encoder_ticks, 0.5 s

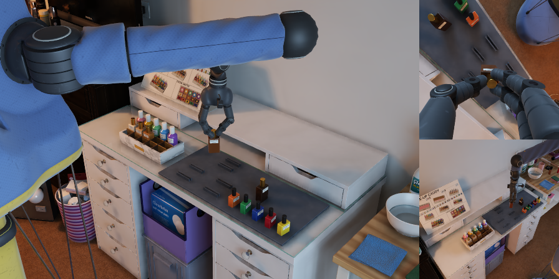R joints 95 49 -110 112 -72 -1 25, 674 -276 236, -4 4 -100, -61 79 6, 3, tips 0 -14 176, 15 12 179, -15 12 178. Torso joints 832. Base. Camera -639 -1132 1136, 71 48 -51, 55 -83 -1
3125,2603,793,3324,1228,2040,2330,3,0,-14,176,15,12,179,-15,12,178,832,0,0,2048

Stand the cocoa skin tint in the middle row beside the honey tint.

3075,2483,833,3308,1239,2003,2639,0,0,-3,172,15,1,175,-15,4,175,837,0,0,2048
